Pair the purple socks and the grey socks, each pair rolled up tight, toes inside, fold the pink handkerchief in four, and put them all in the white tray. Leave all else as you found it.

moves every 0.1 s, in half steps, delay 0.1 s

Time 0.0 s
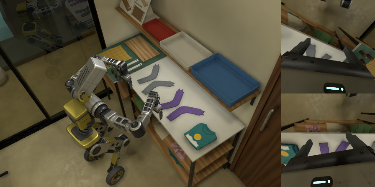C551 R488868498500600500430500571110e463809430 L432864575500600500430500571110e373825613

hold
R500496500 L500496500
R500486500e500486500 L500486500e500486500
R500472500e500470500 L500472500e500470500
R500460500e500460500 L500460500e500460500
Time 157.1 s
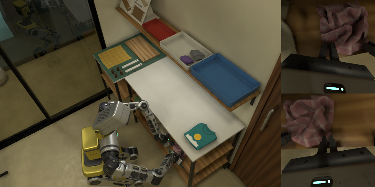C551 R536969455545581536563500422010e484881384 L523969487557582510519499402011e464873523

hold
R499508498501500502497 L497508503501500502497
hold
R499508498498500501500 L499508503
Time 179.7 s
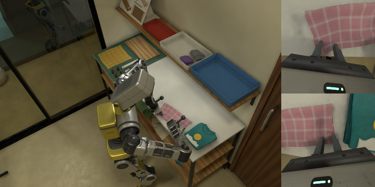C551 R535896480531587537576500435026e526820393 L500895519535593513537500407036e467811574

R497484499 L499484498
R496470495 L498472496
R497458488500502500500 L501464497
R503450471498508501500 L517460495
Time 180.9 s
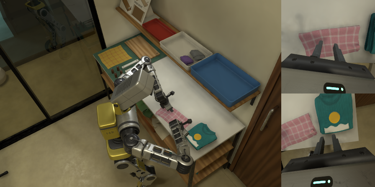C551 R541866449535591523553500415026e522800363 L523878512534593515540500408036e483803566

R533466413494504507500 L544512423501470497500e583524413
R534470414494500507500 L540514418501468497500e573530409
R532472422496500506500 L536514424501472497500e558528411
R523480441498500505500 L528510443501478497500
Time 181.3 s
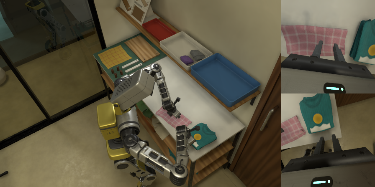C551 R548858429531593519551500414026e512794349 L533881496531592524560501420036e499809546

R514486462497500503500 L517506463501486497500
R508494482 L508504484
L502502495499498498500
hold
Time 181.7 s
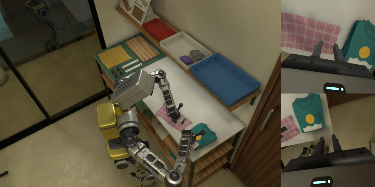C551 R551856422529594518551500414026e509793346 L536882489530591527567500426036e502811540

hold
hold
hold
L507510501494500507509
L512526504487500516500
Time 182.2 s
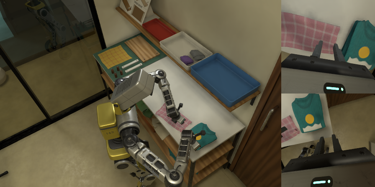C551 R551856422529594517551500414026e509793346 L537883488528593525567500426043e501811541

L519544505480500526500
L523554503474500532500
L523550503475500528500
L516540502480500519500
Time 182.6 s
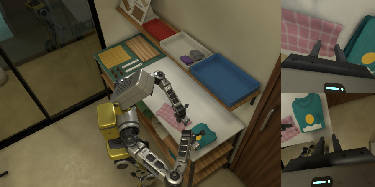C551 R551856422529594517551500414026e509793346 L542894489508599509567502426045e499817541

L509526501489500511500
L502516499
L500510500
L500506500
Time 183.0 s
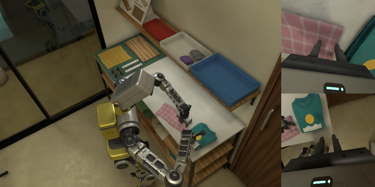C551 R551856422529594517551500414026e509793346 L543898489503600504567501426045e499819540

L500504500
hold
hold
L498506501
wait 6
L498508501501500502497
hold
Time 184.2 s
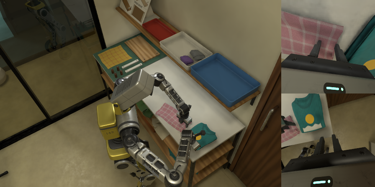C551 R551856422529594517551500414026e509793346 L543898489503600504567501426042e499819541

L498506501503500501497
hold
L497508503501500502497
hold
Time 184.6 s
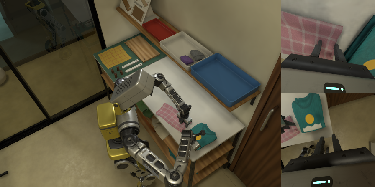C551 R551856422529594517551500414026e509793346 L543898489503600504567501426037e499819540

L497506503503500501497
hold
L496506502502500499497
hold
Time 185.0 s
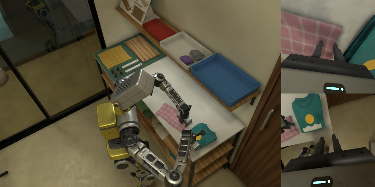C551 R551856422529594517551500414026e509793346 L543898489503600504567501426031e499819540

L497506503501500502497
hold
L498506501503500501497
hold
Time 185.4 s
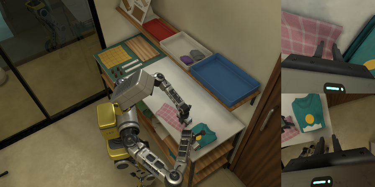C551 R551856422529594517551500414026e509793346 L543898489503600504567501426026e499819540

L497506503501500502497
hold
L496506502502500499497
hold
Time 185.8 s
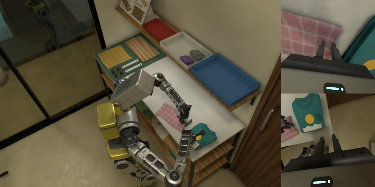C551 R551856422529594517551500414026e509793346 L543898489503600504567501426020e499819540

L498506501501500502497
hold
L497506503501500502497
hold
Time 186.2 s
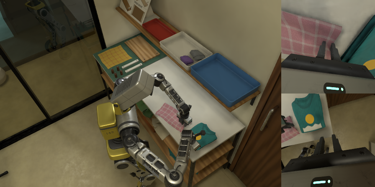C551 R551856422529594517551500414026e509793346 L543898489503600504567501426015e499819540

L498506501502500499497
L498506501
L498506501501500502497
L498506501501500502500
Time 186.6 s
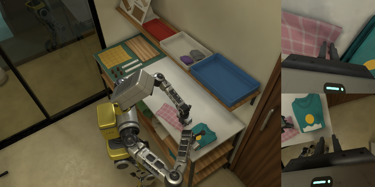C551 R551856422529594517551500414026e509793346 L543898489503600504567501426010e499819540

L496506502502500499497
hold
L498506501501500502497
hold
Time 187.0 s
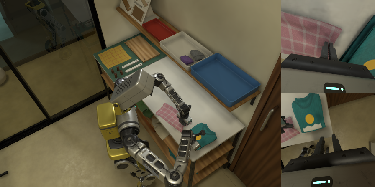C551 R551856422529594517551500414026e509793346 L543898489503600504567501426002e499819540

L498508501500500500500
hold
hold
L498506501500500500507
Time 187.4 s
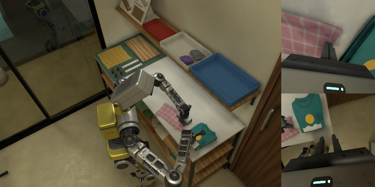C551 R551856422529594517551500414026e509793346 L543898489503600504567501426002e499819540

L498506501500500500490
hold
hold
L497502503
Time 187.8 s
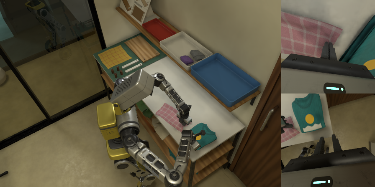C551 R551856422529594517551500414026e509793346 L543898489503600504567501426002e499819541

L495494504
L494480507499500498500
L491466510
L486462514500500496500
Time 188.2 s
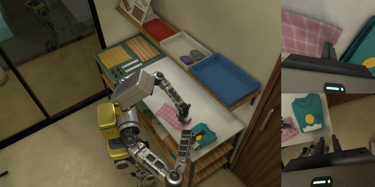C551 R551856422529594517551500414026e509793346 L541894491504600503567500426002e498817544

L484460518500500494500
L482460518500500494500
L484464518500500494500
L488474514500500496500e490482522
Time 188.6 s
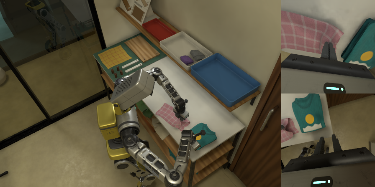C551 R551856422529594517551500414026e509793346 L538885495510599503567496425002e494813552

L493484509e495484513
L495492504499500498500
L498498501
hold
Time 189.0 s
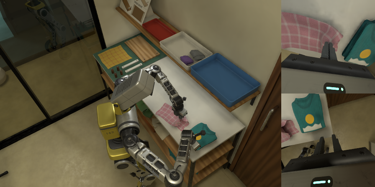C551 R551856422529594517551500414026e509793346 L537883496511599503567495426002e493811554

hold
hold
L503506497501500502500
L506512493502500504500
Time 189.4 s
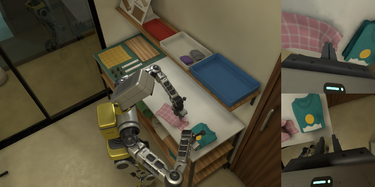C551 R551856422529594517551500414026e509793346 L537883496511599503567495426002e493811553

L511522489500500506500
L514528486501498508500
L513532484500498506500
L512532486500500504500
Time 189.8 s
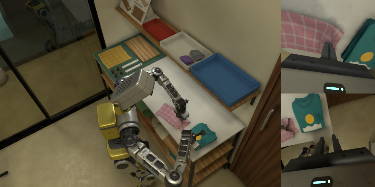C551 R551856422529594517551500414026e509793346 L539889493505600504567499426002e497814547

L506530493500500504500
L502526499
L500520500
L500512500
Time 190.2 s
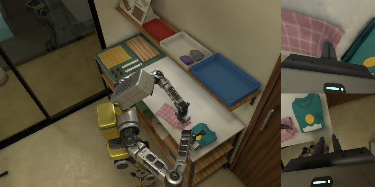C551 R551856422529594517551500414026e509793346 L540895492503600504567501426002e497817545

L500506500
hold
hold
hold
L500498500500500500540
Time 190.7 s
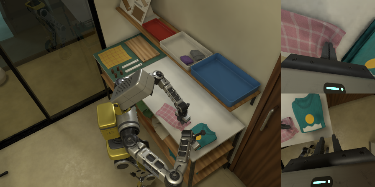C551 R551856422529594517551500414026e509793346 L540896492503600504567501426002e497818544

L502498499500500500540
L502498499499500498539
L502498499
L502498499500502500500
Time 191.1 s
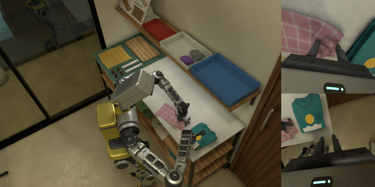C551 R551856422529594517551500414026e509793346 L540895492504600503567500426052e497818545

hold
L500500500500500500500
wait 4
L501494497
L501486497
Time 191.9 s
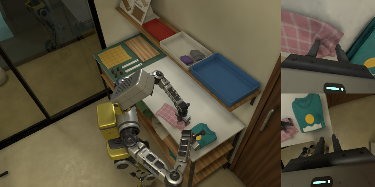C551 R551856422529594517551500414026e509793346 L541895492504600504567500426052e497817544

L500480500
L495478504497500499500
L486482514496500495500
L478488524493500494500
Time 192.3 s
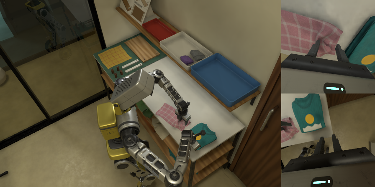C551 R551856422529594517551500414026e509793346 L540891492505600502567498426052e496815548

L474494530493500494500
L474498530493500494500
L477498523494500496500
L485500515497500497500
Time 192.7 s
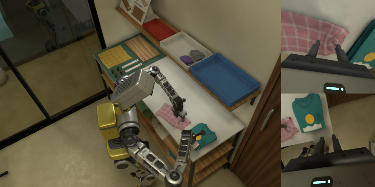C551 R551856422529594517551500414026e509793346 L534890499510599497567491426052e488814557

L492500508
hold
hold
L502508499495500498500
